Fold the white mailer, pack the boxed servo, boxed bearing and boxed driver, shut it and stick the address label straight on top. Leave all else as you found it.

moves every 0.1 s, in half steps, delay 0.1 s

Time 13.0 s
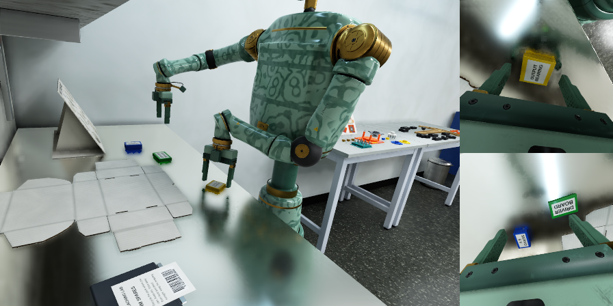C520 R435580556500600501549500413110e481510609 L502614474495599487590499456074e565564441

hold
hold
hold
L500502500500500500493
L500502500500500500504
hold
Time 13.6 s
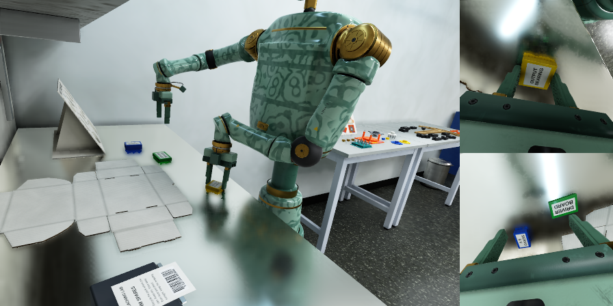C520 R435580556500600501549500413110e481510609 L502615474495599487590499456053e565564441

hold
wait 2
L509476483
L520452463500500500500e524508483
L534446432500504500500e541510461
L548458407499510498500e556506442
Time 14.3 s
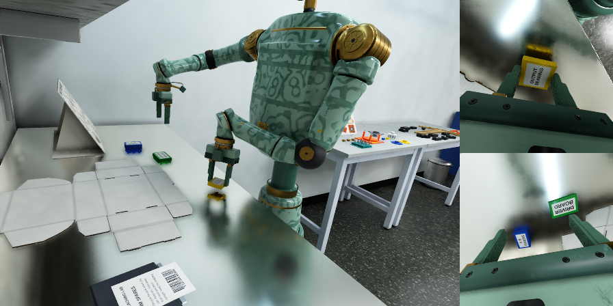C520 R435580556500600501549500413110e481510609 L504609470494599488589500455053e567565439

L559474387499516498500e569498415
L563490379499522498500e574486397
L562498378499524498500e576472390
L562498378499526498500
L561498376500526500500
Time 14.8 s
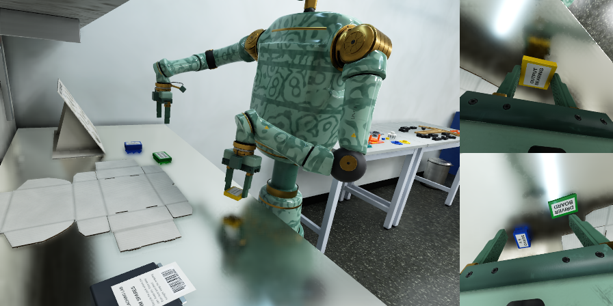C520 R435580556500600501549500413110e481510609 L519604441493599489581499441053e585563417

L562498378500524500500
L561498380500524500500
L561500380500524500500
L561510382499522498500
L557520387499516498500
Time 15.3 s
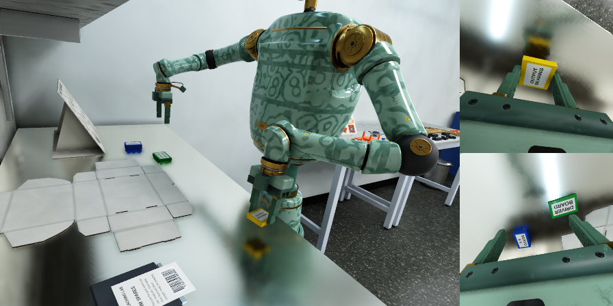C520 R435580556500600501549500413110e481510609 L537605407490599491564499423053e611541391

L546534407
L531540437498504501500
L518536468
L507528490500500500523
L502514501
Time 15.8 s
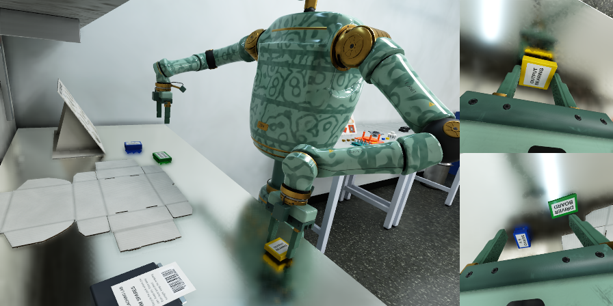C520 R435580556500600501549500413110e481510609 L545613392490599491561499420053e618535388

hold
L501500502
hold
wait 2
R499510475498500501500 L486474502
R498522451498500501497 L467452508
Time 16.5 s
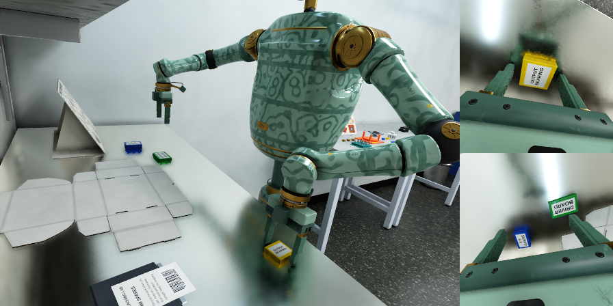C520 R435580556500600501549500413110e481510609 L545615392490599491561499421076e618535389

R498534428497500503500 L434444517
R496538416497498503500 L408454529500502500505
R496540409495498504500 L392472544502504499500
R496540407495498504496 L390488557504506499505
R496542409495500504500 L391496568504508501500
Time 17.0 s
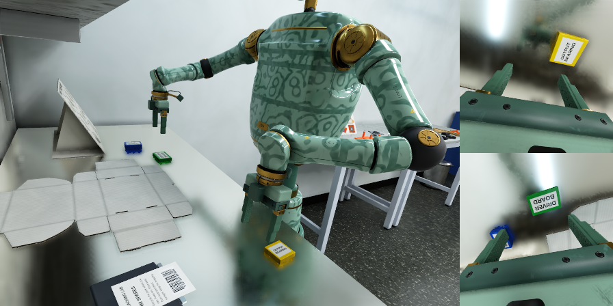C520 R434588538499600498549499413107e476522597 L527604398490599492560499420081e603542389

R496540409495500504500 L390500572504508501505
R496542407495500504500 L388504573504508499500
R496542409495498506497 L389504570504508499506
R498548415495498506500 L390504572504508501500
R501552425495500504500 L392504571504508501503
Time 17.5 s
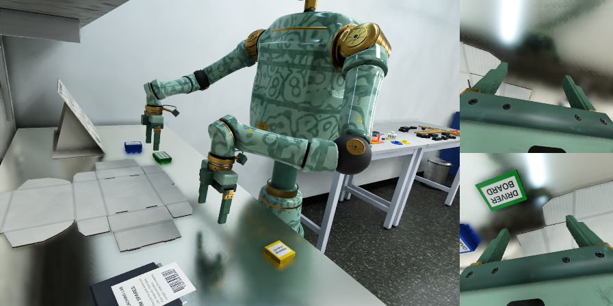C520 R434600514497600494550497414100e473534578 L497604415491600496554502416097e573551401

R504554443 L404516570504508501500
R506552463 L422530562502506501500
R506546479 L451542546
R506536492 L478546525
R505528496 L495540510
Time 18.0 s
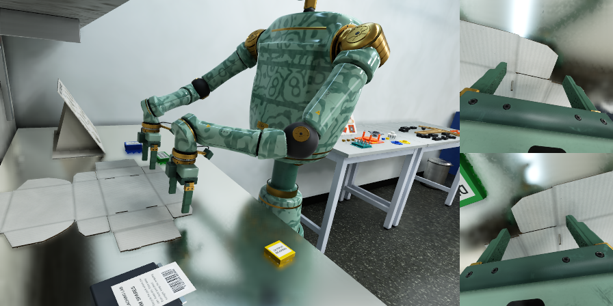C520 R435613501496600492550495414100e474542565 L475610431492600500549504413100e550549417

R502520499 L501528504
R500510500 L501516502
hold
hold
R508506493 L497504505502500501500
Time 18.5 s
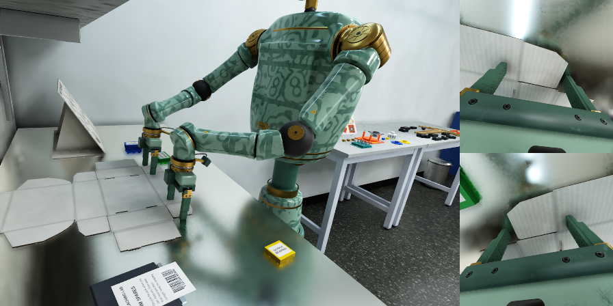C520 R435617500494600493550497414100e475543563 L474616433491600499549504413100e549550420

R517504487498502499500 L495504510
R520504482 L493504512
R516504483 L493504512
R514502483 L502502506
R522498481 L510500497
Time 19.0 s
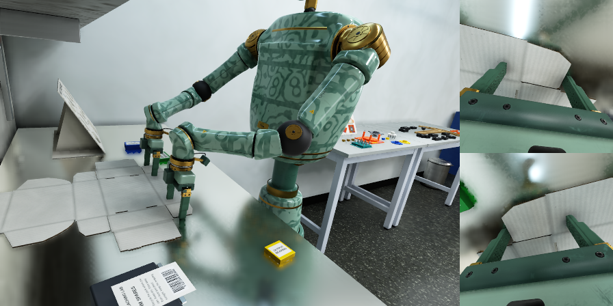C520 R437617498494600494550498413101e476544562 L473616434491600499549503413101e548550421

R538496472 L528498488
R554496465 L544496481
R568496463 L560496478
R578498467 L569498480
R584498473 L576498488
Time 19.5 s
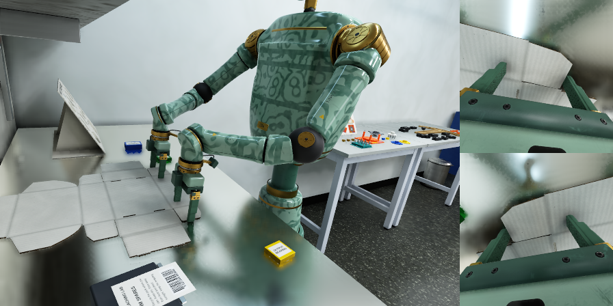C520 R446617493494600494549498413101e478546562 L482615430491600499549503413102e557553415

R589498482 L579498498
R589498491 L579500506
R589498499496500495500 L579500514
R586498508 L577500521
R583498513 L575500528
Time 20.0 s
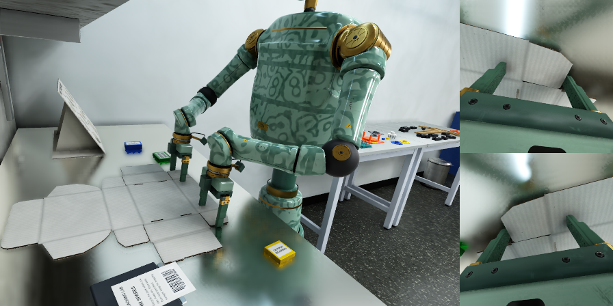C520 R468616492494600493549497413102e484550567 L504615428491600498549503413102e579556406

R580500518 L572500533
R575500520 L566500535
R564500519 L556500534
R550498513 L542500529
R533500507 L526500524
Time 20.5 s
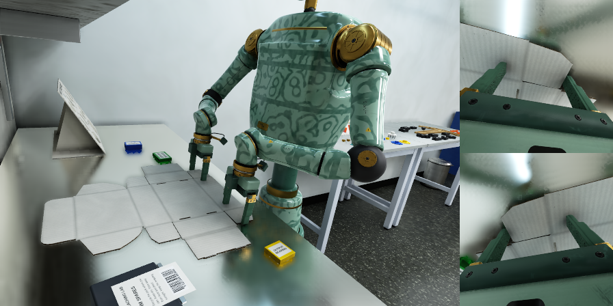C520 R485616498494600493549497413102e489552574 L520615434491600498549503413102e592557405

R521500502 L513500515
R510498505 L509498504
R503496512 L511496495
R498496509 L508496493
R497498505
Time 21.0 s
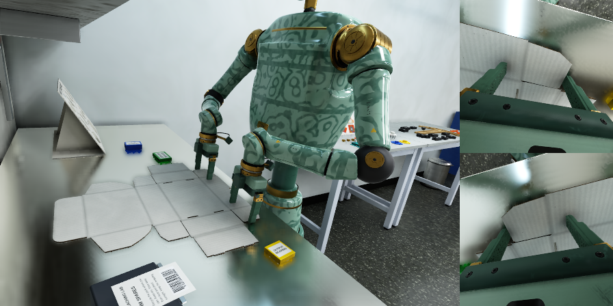C520 R487616500495600492549496413100e489552576 L523615435491600500549504413100e594556405

hold
hold
R501484502 L500484500
R502470501500496500500 L494470502501502502484
R508472491502474501500 L467472510508506506500
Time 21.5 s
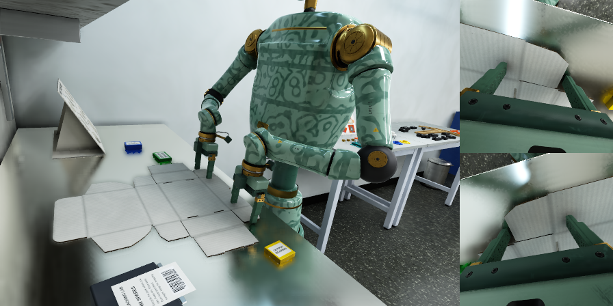C520 R487615501495600492549495413100e489551577 L524614435491600500549505413100e595556404

R514484477505448503500 L437484521515510510466
R521490467507424504500 L407490531521514515500
R525486464508408506500 L388488537526518517476
R530484460508400506500 L381484541528520519500
R530486460507402504500 L381482541528520519476
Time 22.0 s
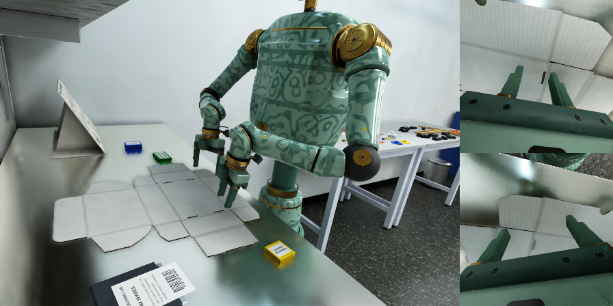C520 R491610495496600494586500448100e485550569 L506609440482597516539522411037e584557406

R527486459508400506500 L379482542529520521500
R526488459508402506500 L383486541527518521487
R527500459507416504500 L393498540522514517500
R529518456505434503500 L403514539517510514500
R524536462502460501500 L430530531509506508500
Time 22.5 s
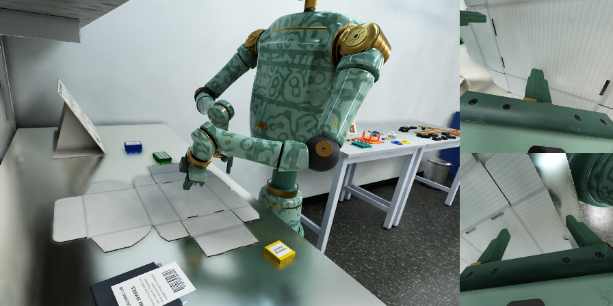C520 R498607484496600498595505531100e481549554 L476606451472587541519547414000e562555414

R517544472501482502500 L458540521504502505500
R508540485 L482538509
R505528496 L497530503
R500514500 L502516499
R501508502
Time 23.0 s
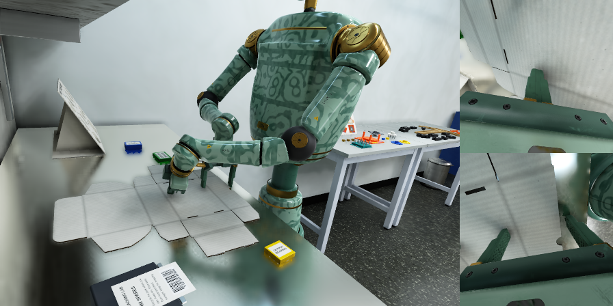C520 R502617477495600499587505549100e485552547 L465614455469583546514552416000e552554423

hold
hold
R494506493499500502500 L504512501
R488504487 L502514501
R482502482
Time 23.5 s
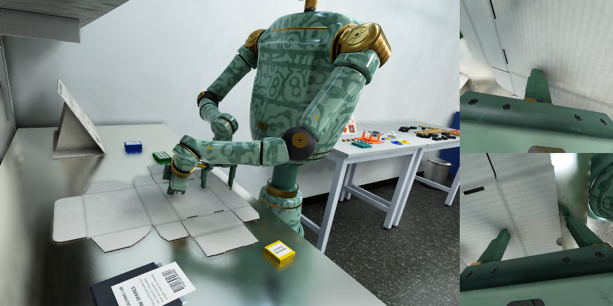C520 R502617477497600500587503550101e484552546 L465614455469583546514552416000e552554423

R478502483
R484500488498502501500
R488498493499502498500
R488490495501502496500 L504514501
R488482495504502493500
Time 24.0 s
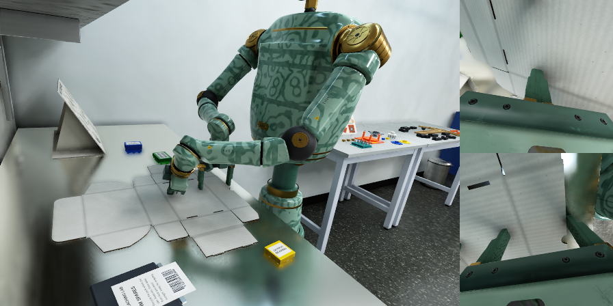C520 R500617475498600500587501550101e484551544 L465614455468583546514552416000e552554423

R488474493504502493500
R485470492504502493500
R481468491504502493500
R476468490506500492500 L507514502
R476472488504500493500
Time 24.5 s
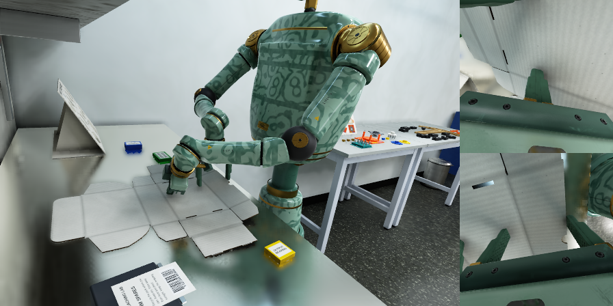C520 R499611474507600505587492549102e481548542 L464614455468583546514552416000e552554423

R478476490
R496480499496502507500
R516484512491502519500
R533504521480500537500
R536520523470500555500
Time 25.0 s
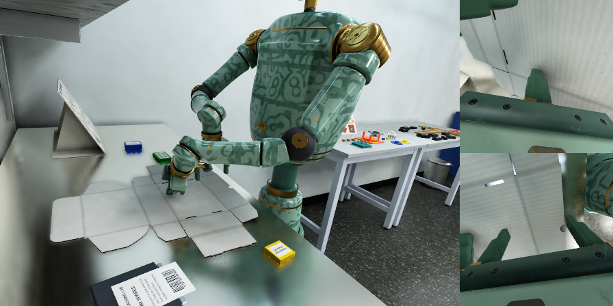C520 R498606474505600504587493549100e478546542 L464614455468583546514552416000e552554423

R527520515466500562500
R514514504465500558500
R494504493474500541500
R480498489486500523500
R473492487
